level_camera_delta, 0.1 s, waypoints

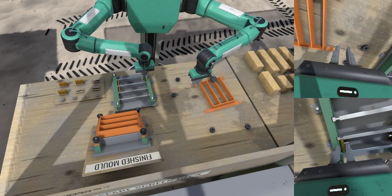R -5 880 718, -1 100 0, -98 -1 -20, 16. L 296 838 635, 0 100 0, -95 0 -30, 19. Base. Camera 953, 1 84 54, 100 -1 0

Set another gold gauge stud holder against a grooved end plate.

R494481500500500500528 L500500500500500500500 B500500500
